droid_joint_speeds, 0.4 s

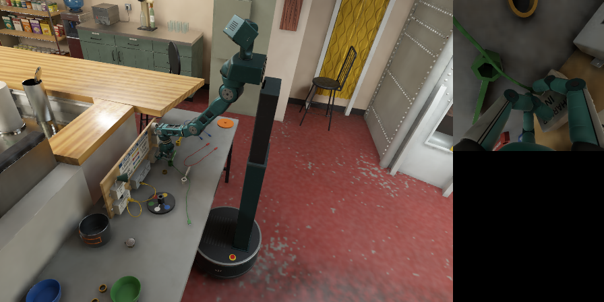R joints 10 29 47 -3 -94 -12, 528 -75 35, 36 2 -93, 93 3 36, 23, tips 0 29 106, 15 8 138, -12 7 136. Torso joints 774. Base. Camera -126 1289 1269, 12 -78 -61, -97 -21 8

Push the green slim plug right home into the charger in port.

[0.01, 0.05, -0.09, 0.00, 0.03, -0.01, 0.94, 0.000, 0.000, 0.000, 0.000, 0.000, 0.000, 0.000, 0.000, 0.000, 0.000, 0.000, 0.000, 0.000]
